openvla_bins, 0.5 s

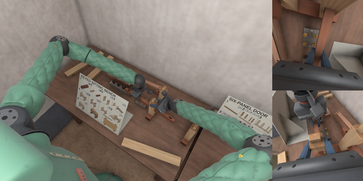R 119 85 1152, -60 -4 80, 62 -65 44, 40. L 17 54 1250, 1 55 83, -62 66 -43, 20. Base. Camera 1193, -1 -55 -83

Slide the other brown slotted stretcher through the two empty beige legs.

128 128 128 128 128 128 69 147 140 120 128 128 128 0 128 128 128
